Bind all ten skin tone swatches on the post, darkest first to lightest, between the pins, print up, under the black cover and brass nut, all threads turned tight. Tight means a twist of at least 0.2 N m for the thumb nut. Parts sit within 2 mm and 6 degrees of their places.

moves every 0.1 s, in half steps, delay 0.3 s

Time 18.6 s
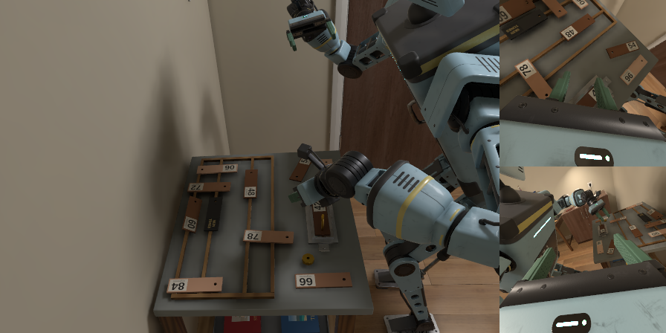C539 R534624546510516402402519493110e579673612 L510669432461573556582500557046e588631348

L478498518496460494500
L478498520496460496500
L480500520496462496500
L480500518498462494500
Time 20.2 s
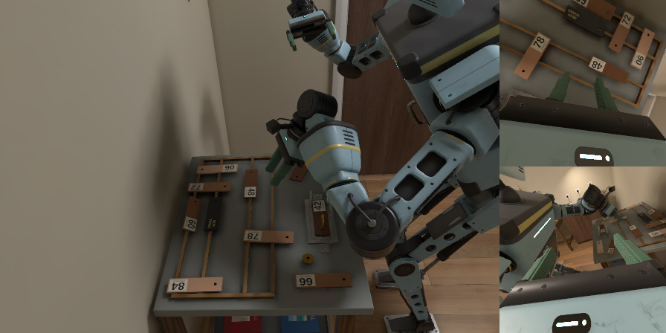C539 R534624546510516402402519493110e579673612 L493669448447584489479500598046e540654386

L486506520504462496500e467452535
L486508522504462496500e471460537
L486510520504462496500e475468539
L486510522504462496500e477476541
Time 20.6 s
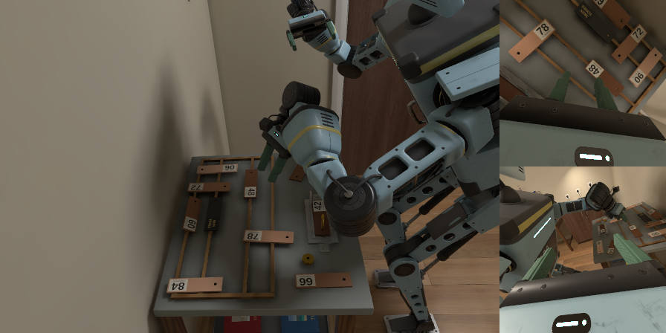C539 R534624546510516402402519493110e579673612 L490671452456587475451501587046e531644393

L486508522506462496500e481480538
L486510522506462496500e483480540
L486510522506462496500e483474540
L487510524506462496500e485470536
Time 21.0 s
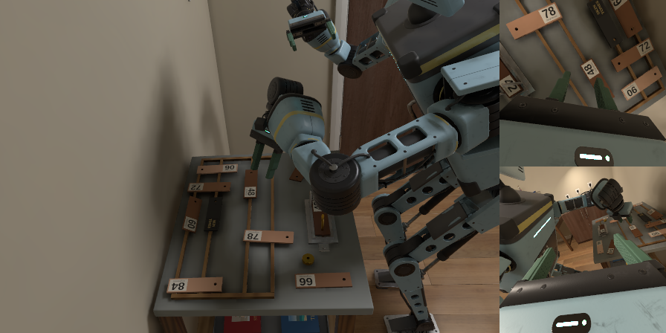C539 R534624546510516402402519493110e579673612 L487673457467588467429500570046e525637402

L487510524506462498500e487468534
L487510524506462498500e489466534
L487510524506462500500e489466538
L486508522506464500500e493470532
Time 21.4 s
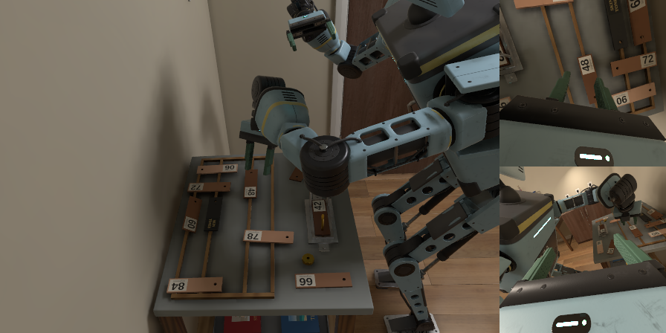C539 R534624546510516402402519493110e579673612 L484675462481591463411500547046e521631410

L486508518504470500500e495476530
L490506514504478500500e495482526
L496502508502488500500
hold
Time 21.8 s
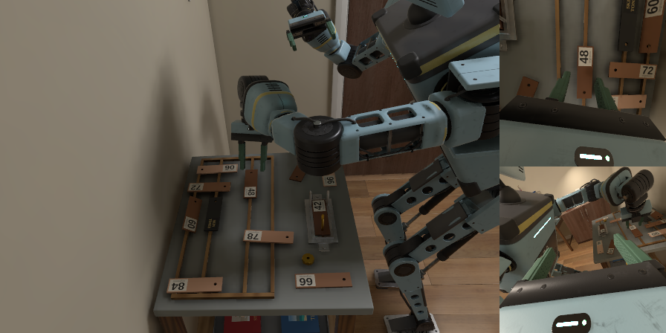C539 R534624546510516402402519493110e579673612 L481677467492592463402500520046e519624418

hold
L498502502502496500500
L496502506502492500500e500492506
hold
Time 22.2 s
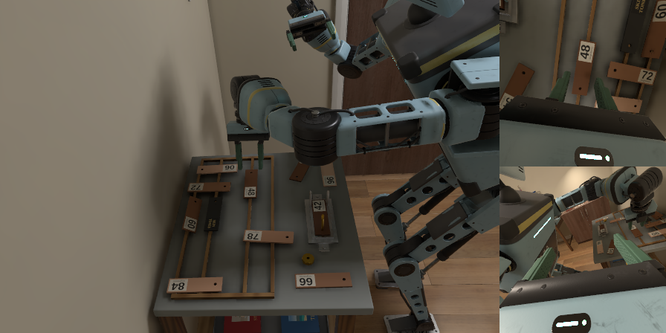C539 R534624546510516402402519493110e579673612 L480678469497593463400500509046e519622422

hold
hold
hold
hold
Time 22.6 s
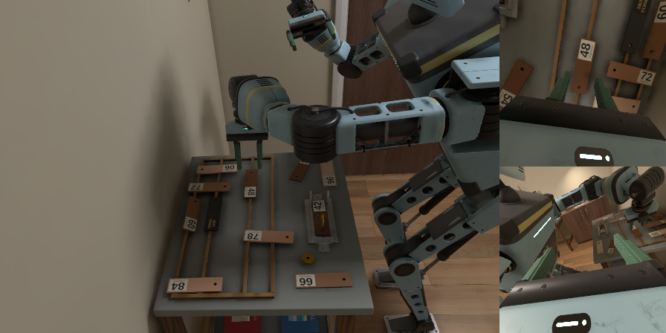C539 R534624546510516402402519493110e579673612 L480678470498593464400500506046e518621423

L500512500
L500524502
L500532502
L500534502500498500500
L500530502
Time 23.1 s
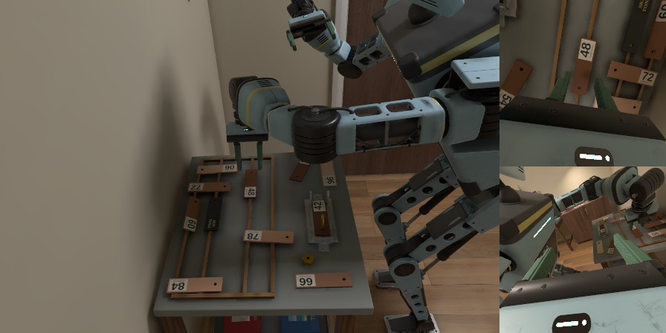C539 R534624546510516402402519493110e579673612 L480680470498593464400500506046e518621423

L500522502
L500512500
L500504500
L500500500
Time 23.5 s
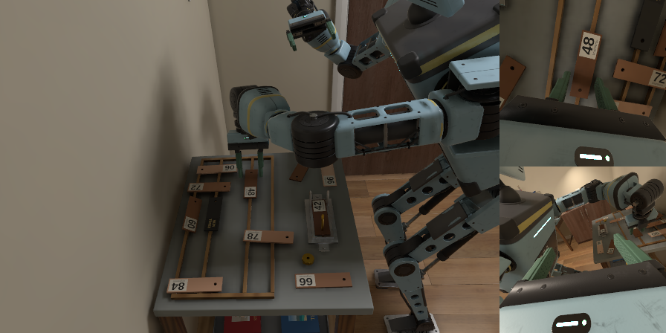C539 R534624546510516402402519493110e579673612 L480687470499593464400500505046e519625424

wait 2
L500500500500500500460
L500500500500500500460
L500500500500500500460
L500500500500500500490
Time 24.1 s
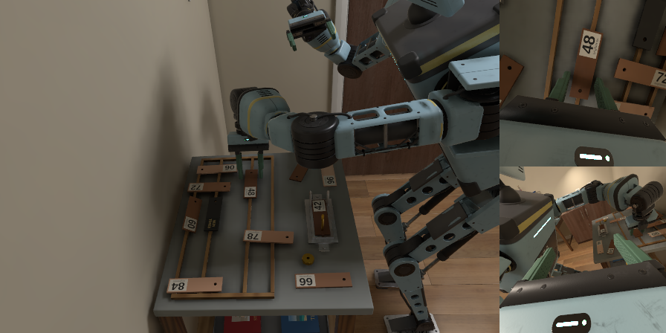C539 R534624546510516402402519493110e579673612 L480688470498593464400500505046e519626424

L502492498500502500490
L502480496500506500490
L506474492500516500500
L510476484500526500500
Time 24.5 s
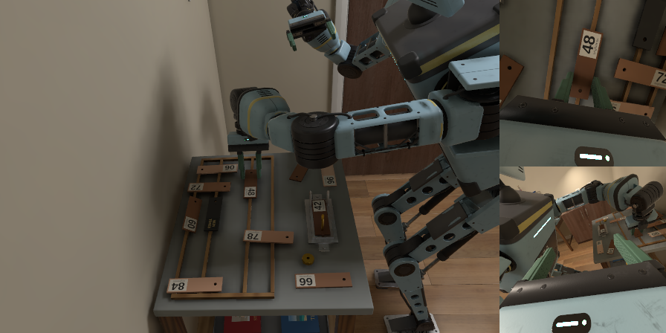C539 R534624546510516402402519493110e579673612 L480688470498593464400500505035e519626424

L512480480498532500500
L514484478498536500500
L514486478498538500500
L514486478498538500500
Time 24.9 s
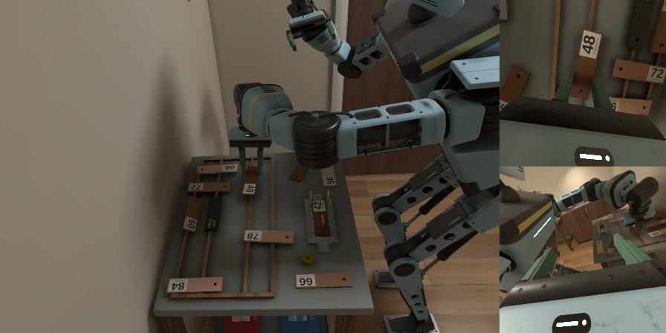C539 R534624546510516402402519493110e579673612 L481683468494593464401500516035e519623420

L516486480498538500500
L514486480500538500500
L514486480500536498500
L516486478498536500500
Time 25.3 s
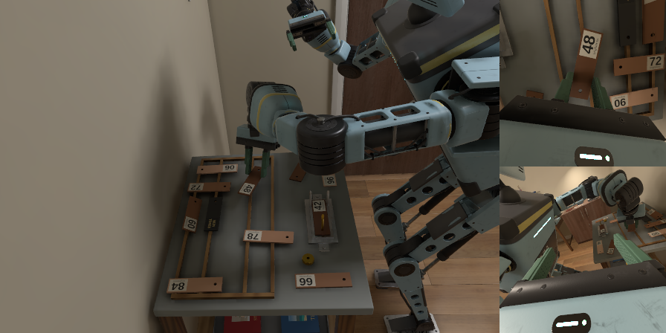C539 R534624546510516402402519493110e579673612 L484680463484593466410500543035e520620411

L516486480498538500500e515480460
L514486480498538500500
L514486480500538500500
L516488480500538502500
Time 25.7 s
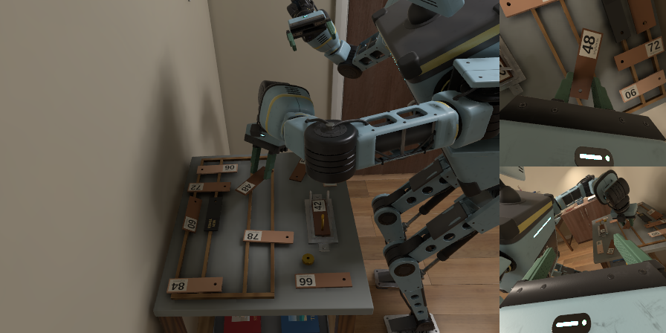C539 R534624546510516402402519493110e579673612 L487677459475592471425500566035e523617401

L516488482500538502500
L516488482500536500500
L516488482500536500500
L516490482500538502500
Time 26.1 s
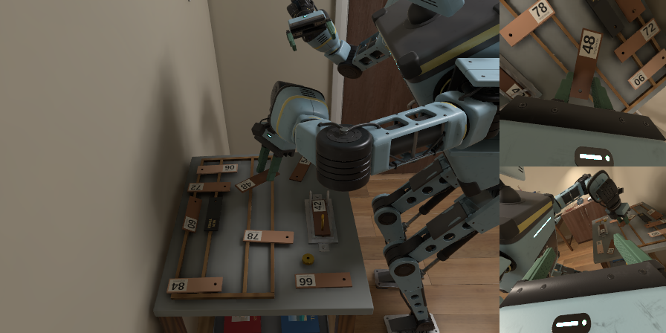C539 R534624546510516402402519493110e579673612 L490674455467592479447500585035e527614392

L516490480500538502500
L516490480500538500500e535490455
L518492482500538500500
L518492482500538502500
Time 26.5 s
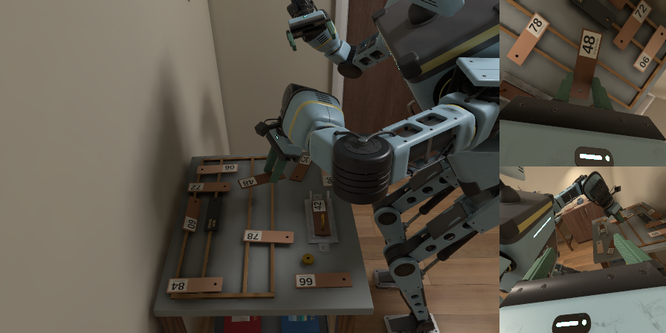C539 R534624546510516402402519493110e579673612 L494671451461592489473500596035e533613382

L518492482500536502500
L518492482500536502500
L518494482500538500500
L518496482500538500500
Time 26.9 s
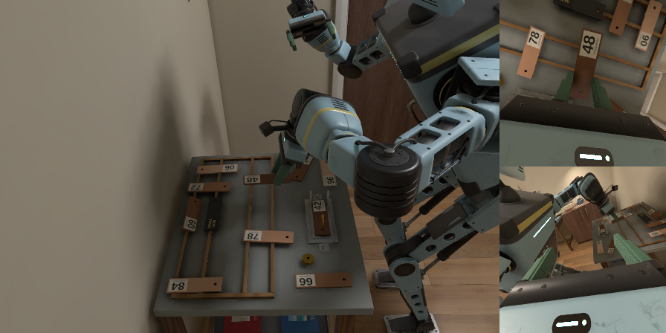C539 R534624546510516402402519493110e579673612 L497669446459591501502500600035e541612372

L518496482502538502500
L520496482502538502500
L520496480502538500500
L520498482500538500500
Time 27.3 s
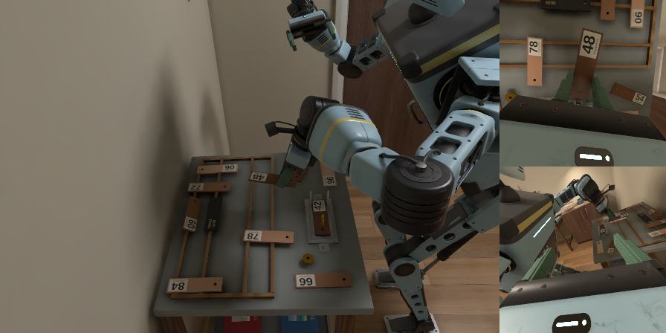C539 R534624546510516402402519493110e579673612 L501668442460591512529500596035e550613364

L520498482500538502500
L520498482502538502500
L520498480502538500500
L520500480500538500500
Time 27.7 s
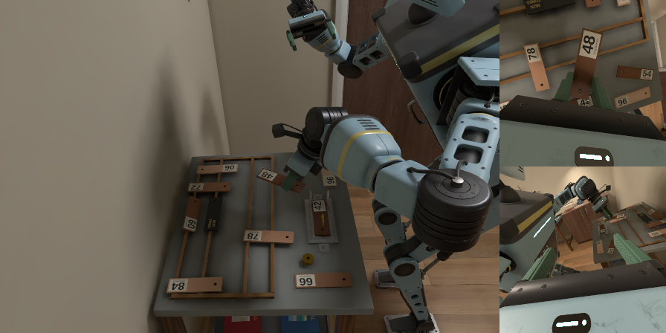C539 R534624546510516402402519493110e579673611 L505667438464590524555500583035e560615357

L520500480502538502500
L522500480502538502500
L522500480502538500500
L522500482500538500500
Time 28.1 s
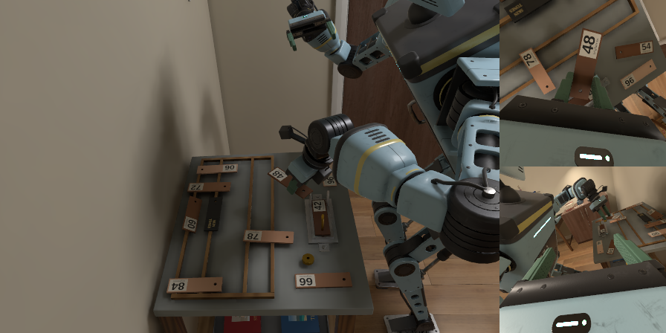C539 R534624546510516402402519493110e579673611 L510667434472590534576500565035e569616352

L520500480500538500500
L522500480502538500500
L522500480502538500500
L522500478502538500500
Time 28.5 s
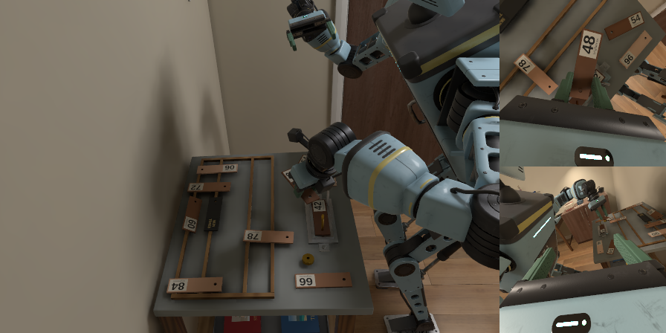C539 R534624546510516402402519493110e579673612 L514667430480589541590500544035e576617350

L520502480502534500500
L518504484500528500500
L512504490500520500500
L504502494500510500500
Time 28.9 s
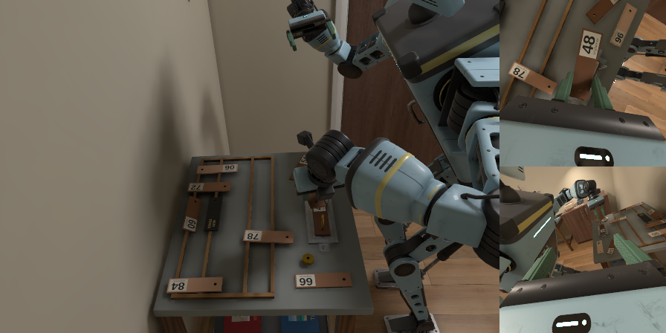C539 R534624546510516402402519493110e579673612 L519667425494589546599500513035e580618349

hold
hold
hold
L502506500500504500500
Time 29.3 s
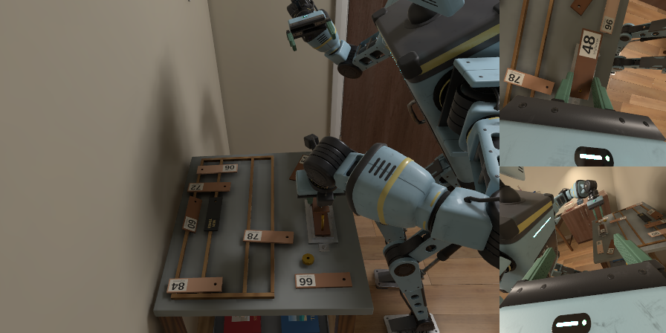C539 R534624546510516402402519493110e579673612 L521667423501588547600500498035e581618348

L504514498500506500500
L504512498
L502506498
hold
L500502500
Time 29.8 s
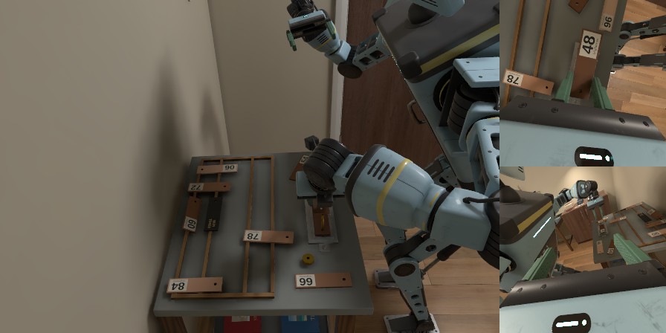C539 R534624546510516402402519493110e579673612 L522669422502588547600500495035e580618348

hold
hold
hold
L500500500500502502500
hold
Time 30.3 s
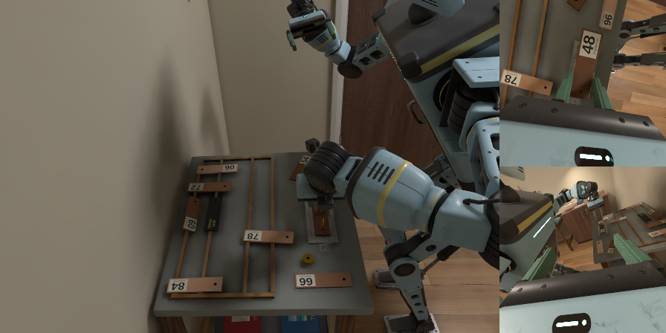C539 R534624546510516402402519493110e579673612 L522670422503588547600500495035e581619348

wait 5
L500500498
L502504494
L504508494
L502510498
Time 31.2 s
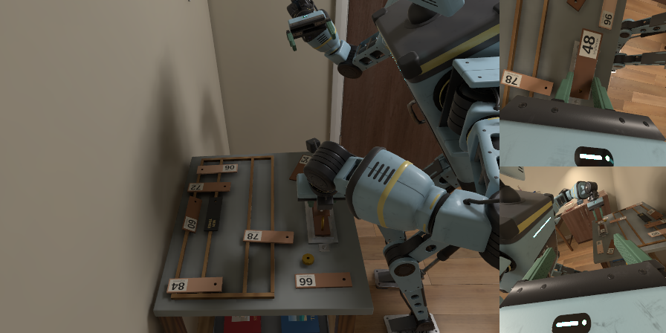C539 R534624546510516402402519493110e579673612 L522670422502588547600501494035e581619348

L500510500
L500510500
L500512498
L500512498
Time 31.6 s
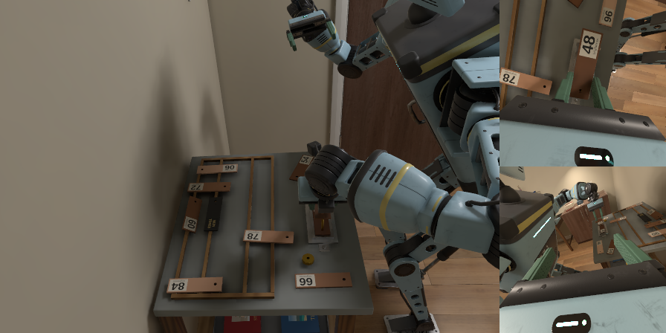C539 R534624546510516402402519493110e579673612 L522672421502588547600501494035e582619348

L500512500
L500512500496500500500
L500512500490500500500
L500500500500500500500
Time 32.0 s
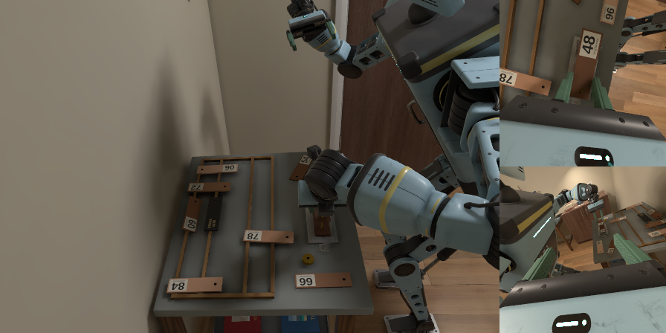C539 R534624546510516402402519493110e579673612 L522674421502588547600500494035e582619348

hold
hold
hold
hold
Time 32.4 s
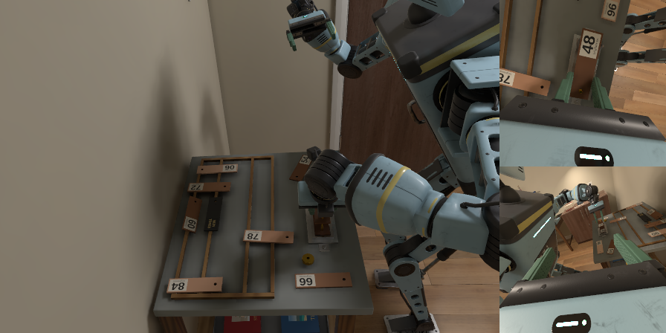C539 R534624546510516402402519493110e579673612 L522675421502589545600500494035e581619348

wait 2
L500504500496500500500
L502508500490500500500
L502512500488500498500
L500512500486500498500
L500512500488500500500
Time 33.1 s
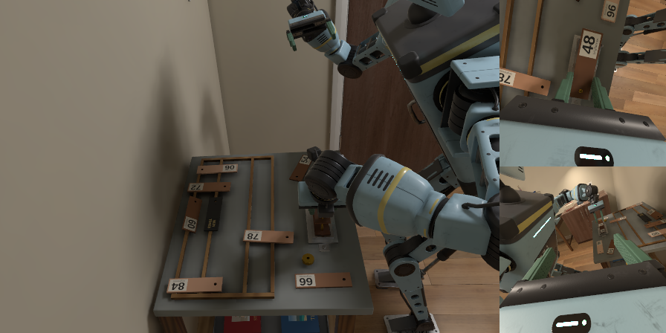C539 R534624546510516402402519493110e579673612 L522675421502589545600500494035e581619348

L500512500
L502512500
L502512500
L500512500
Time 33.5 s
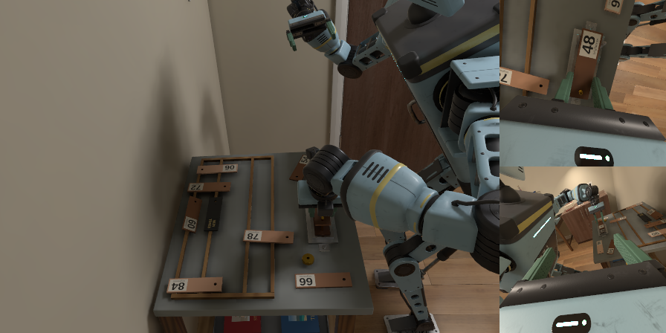C539 R534624546510516402402519493110e579673612 L523678421502593536600499495035e578620349

L500512500
L500510500
L500510500
L500512500
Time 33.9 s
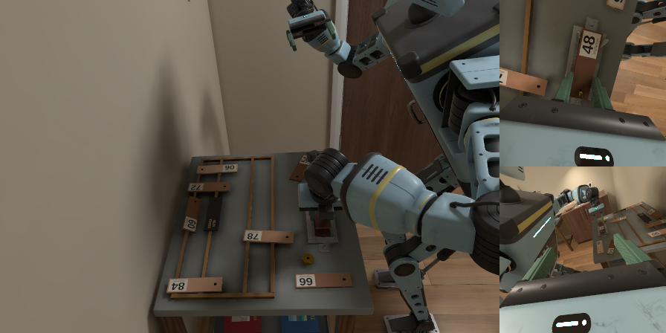C539 R534624546510516402402519493110e579673612 L523680421502593536600500495035e577620349

L500512500
L500512500
L500510500
L500510500
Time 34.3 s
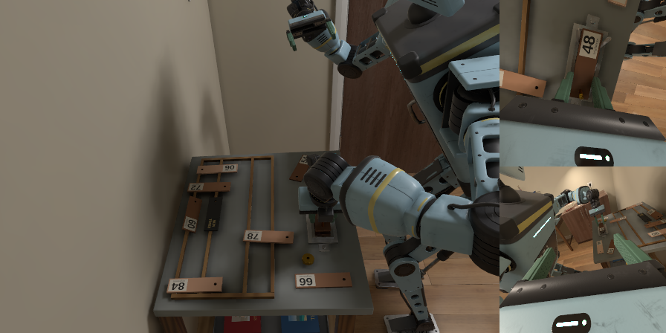C539 R534624546510516402402519493110e579673612 L523683421502593536600500494035e577621349

hold
L500500500
hold
hold
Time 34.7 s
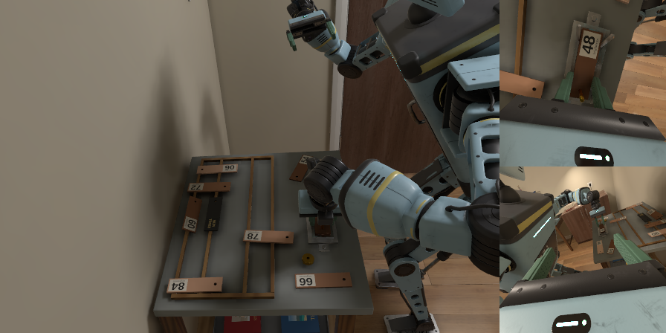C539 R534624546510516402402519493110e579673612 L523685421502593536600500494035e577621350

hold
hold
hold
L500500500500500500511
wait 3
L500498500
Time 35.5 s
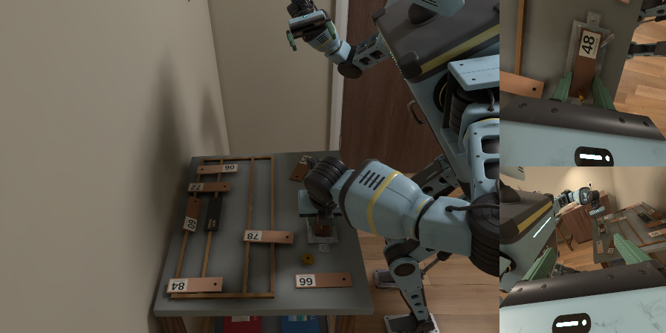C539 R534624546510516402402519493110e579673612 L523685421502593536600500494046e577621350

L500486500
L498470504
L495452524506506500500
L493442550512510500500
L488448574516514498500
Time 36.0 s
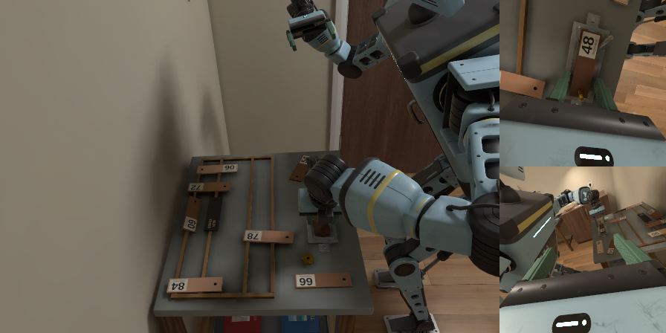C539 R534624546510516402402519493110e579673612 L523683421502593536600500495046e577621350

L484460592520518498500
L484474600522522496500
L484484602522522496500e423506542
L484494602522520496500e423508548
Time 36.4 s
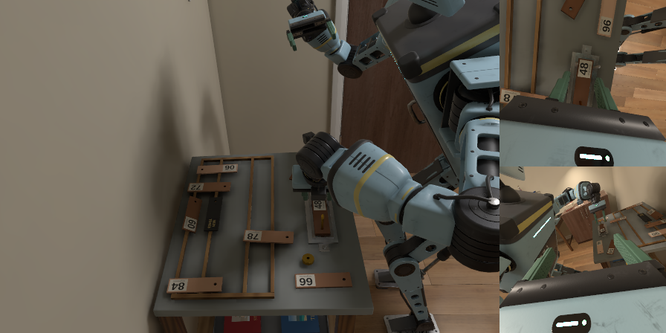C539 R534624546510516402402519493110e579673611 L521672433506590544599500486046e571620352

L484504602524520493500e425520554
L486516598522520494500e431528555
L486524590520518494500e439532557
L490534572516514496500
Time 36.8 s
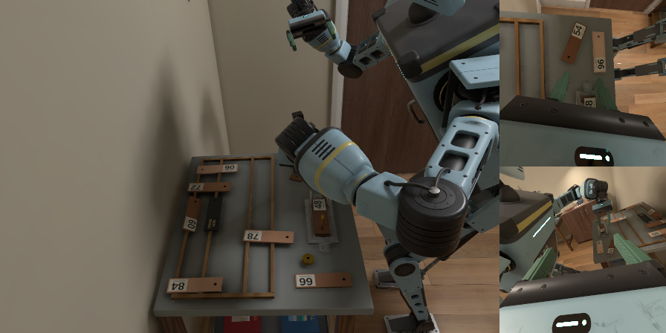C539 R534624546510516402402519493110e579672611 L518669455518581556596499470046e554621361

L493540550512510496500
L497536526
L498528510
L500516500
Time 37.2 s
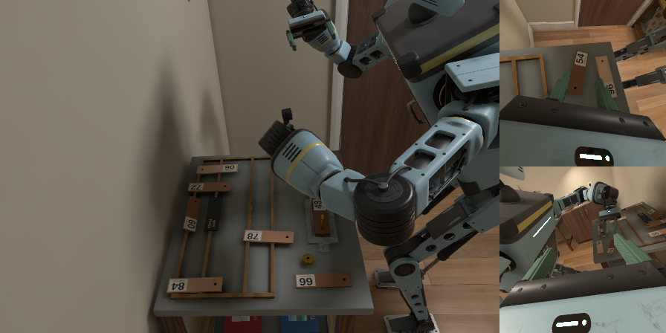C539 R534624546510516402402519493110e579672611 L515675473529572563591500459046e541628373

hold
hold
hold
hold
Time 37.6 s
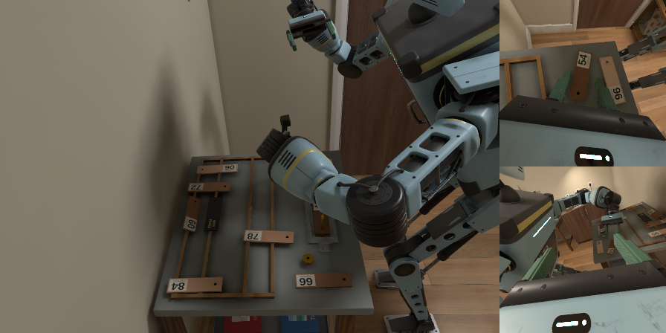C539 R534624546510516402402519493110e579672611 L515680475530571564590500457046e539632376

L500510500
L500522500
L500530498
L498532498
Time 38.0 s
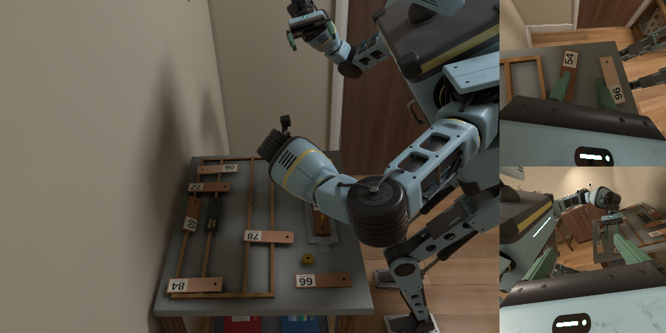C539 R534624546510516402402519493110e579672611 L515680475530571564591500458046e539632376

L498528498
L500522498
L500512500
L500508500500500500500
